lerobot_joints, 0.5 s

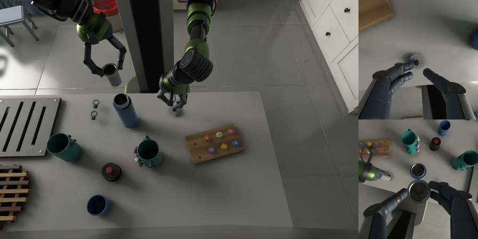R joints -13 -14 144 45 -107 97, 363 -73 1012, 36 13 -92, 34 -94 0, 41, tips 0 -29 145, 12 29 146, -12 29 147. L joints -6 -11 111 41 -100 93, 375 118 825, 0 0 -100, -18 -98 0, 19, tips 0 19 145, 12 -17 147, -12 -17 147. Torso joints 658. Base. Camera 789 123 1501, -45 2 -89, 2 100 2
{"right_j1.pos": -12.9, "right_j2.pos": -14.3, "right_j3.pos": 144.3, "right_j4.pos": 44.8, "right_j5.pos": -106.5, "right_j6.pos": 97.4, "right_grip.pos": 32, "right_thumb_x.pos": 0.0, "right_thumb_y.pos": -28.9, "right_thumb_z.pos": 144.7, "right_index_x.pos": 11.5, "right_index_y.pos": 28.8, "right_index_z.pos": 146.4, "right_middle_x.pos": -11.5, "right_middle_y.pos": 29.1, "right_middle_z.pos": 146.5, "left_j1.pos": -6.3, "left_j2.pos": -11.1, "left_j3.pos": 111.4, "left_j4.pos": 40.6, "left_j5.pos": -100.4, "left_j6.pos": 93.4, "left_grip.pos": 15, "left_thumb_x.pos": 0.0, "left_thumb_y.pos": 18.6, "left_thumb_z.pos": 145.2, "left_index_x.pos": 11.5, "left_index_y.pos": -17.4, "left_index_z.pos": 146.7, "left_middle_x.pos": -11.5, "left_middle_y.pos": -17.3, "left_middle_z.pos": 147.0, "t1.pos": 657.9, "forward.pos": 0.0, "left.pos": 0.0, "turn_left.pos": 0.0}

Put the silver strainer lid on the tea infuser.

{"right_j1.pos": -15.7, "right_j2.pos": -5.8, "right_j3.pos": 135.5, "right_j4.pos": 42.3, "right_j5.pos": -106.0, "right_j6.pos": 98.5, "right_grip.pos": 21, "right_thumb_x.pos": 0.0, "right_thumb_y.pos": -17.3, "right_thumb_z.pos": 141.9, "right_index_x.pos": 11.5, "right_index_y.pos": 19.2, "right_index_z.pos": 144.4, "right_middle_x.pos": -11.5, "right_middle_y.pos": 19.4, "right_middle_z.pos": 144.5, "left_j1.pos": -6.0, "left_j2.pos": -11.3, "left_j3.pos": 105.3, "left_j4.pos": 40.1, "left_j5.pos": -95.9, "left_j6.pos": 89.1, "left_grip.pos": 15, "left_thumb_x.pos": 0.0, "left_thumb_y.pos": 18.9, "left_thumb_z.pos": 145.3, "left_index_x.pos": 11.5, "left_index_y.pos": -17.3, "left_index_z.pos": 146.7, "left_middle_x.pos": -11.5, "left_middle_y.pos": -17.2, "left_middle_z.pos": 147.0, "t1.pos": 657.9, "forward.pos": 0.0, "left.pos": -0.1, "turn_left.pos": 0.0}
